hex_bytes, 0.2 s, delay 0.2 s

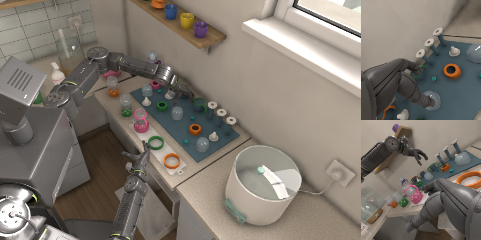R -149 936 730, -61 14 78, 79 0 61, 81, tips 13 -10 103, 18 89 104, 3 90 105, -11 90 102, -24 88 86. L 57 885 970, -1 100 -1, -92 -1 -39, 70, tips 13 2 105, 20 -80 106, 5 -81 105, -8 -34 55, -18 -33 49. Base. Camera 1028, 4 72 69, 100 -5 0

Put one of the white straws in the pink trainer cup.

8008008008008008000008008008008008008008008008008008008008008008008985E48087F87F977120C800800800800800800800800800800800800800800800800800800
